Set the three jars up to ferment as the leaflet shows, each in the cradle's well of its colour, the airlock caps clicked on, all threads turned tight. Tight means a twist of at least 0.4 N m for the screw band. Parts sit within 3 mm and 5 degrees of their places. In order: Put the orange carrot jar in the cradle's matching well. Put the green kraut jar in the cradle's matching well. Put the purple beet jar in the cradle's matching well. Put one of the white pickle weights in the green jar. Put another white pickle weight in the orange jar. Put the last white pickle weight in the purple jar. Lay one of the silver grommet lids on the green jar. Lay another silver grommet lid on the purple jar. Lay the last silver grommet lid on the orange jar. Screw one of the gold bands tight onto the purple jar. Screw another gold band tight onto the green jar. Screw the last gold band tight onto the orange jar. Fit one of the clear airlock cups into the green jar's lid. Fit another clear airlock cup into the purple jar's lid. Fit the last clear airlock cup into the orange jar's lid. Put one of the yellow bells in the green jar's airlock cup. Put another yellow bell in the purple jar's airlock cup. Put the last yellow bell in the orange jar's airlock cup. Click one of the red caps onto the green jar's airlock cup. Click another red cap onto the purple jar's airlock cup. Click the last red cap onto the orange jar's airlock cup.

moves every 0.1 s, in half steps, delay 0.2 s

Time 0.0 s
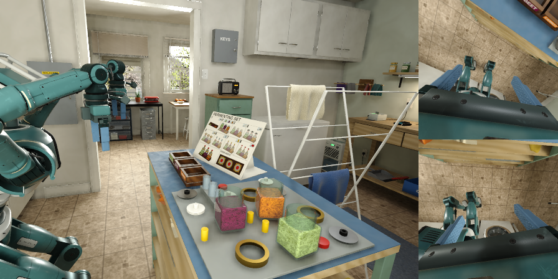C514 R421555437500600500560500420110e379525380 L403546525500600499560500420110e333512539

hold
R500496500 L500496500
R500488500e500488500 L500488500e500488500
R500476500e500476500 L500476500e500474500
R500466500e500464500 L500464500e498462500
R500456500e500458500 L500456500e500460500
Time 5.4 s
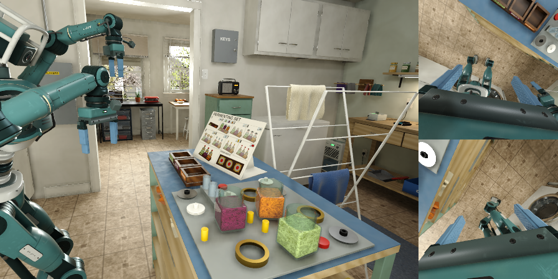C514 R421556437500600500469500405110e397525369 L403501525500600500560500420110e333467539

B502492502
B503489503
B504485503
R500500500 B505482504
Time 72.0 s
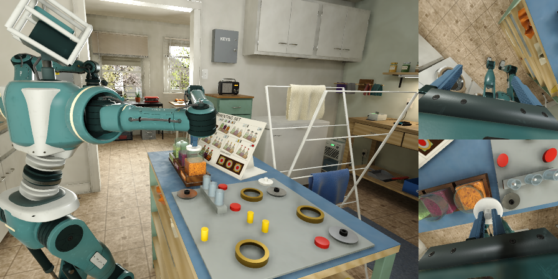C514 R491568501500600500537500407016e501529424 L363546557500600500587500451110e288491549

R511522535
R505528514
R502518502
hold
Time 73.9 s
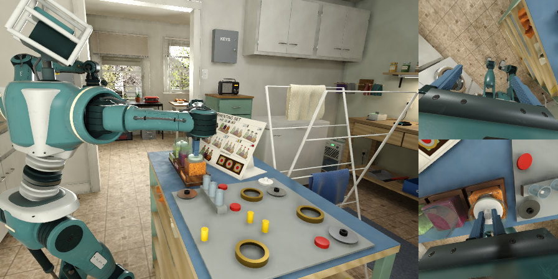C514 R491584512500600500537500407016e502532436 L363546557500600500587500451110e288491549

hold
hold
R500502500500500500513
hold
hold
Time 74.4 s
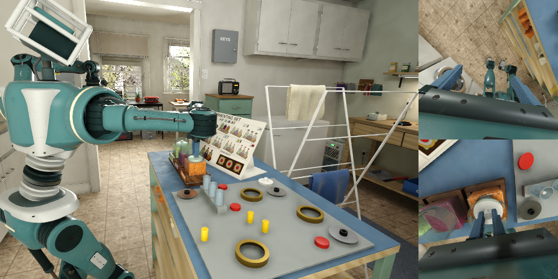C514 R491586512500600500537500407016e502533436 L362546557500600500587500451110e288491549

hold
R500490500
R500470500
R504456498
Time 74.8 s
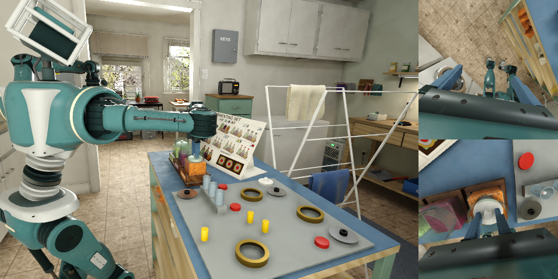C514 R491586512500600500537500407029e502533436 L362546557500600500587500451110e288491549

R514456495500502500500
R535464487500506500500
R560476478500510500500
R580486471500514500500
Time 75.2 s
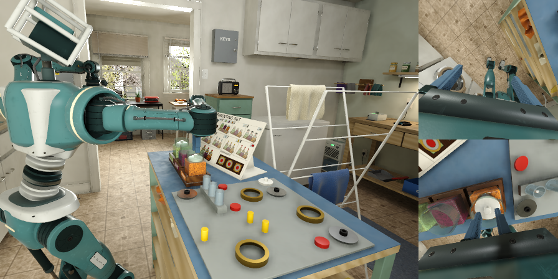C514 R493578511500600501536500407029e502530435 L362546557500600500587500451110e288491549

R593496465500518500500
R595502465500520500500
R587506468500518500500
R570510474500512500500e499494492 Le502500500
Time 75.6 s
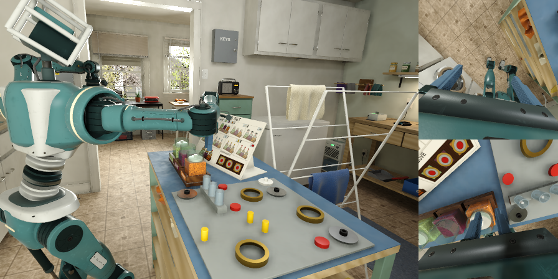C514 R511575505500600500525501403029e501530429 L362546557500600500587500451110e288491549

R553514481500508498500
R533510489500506498500
R514506495
hold
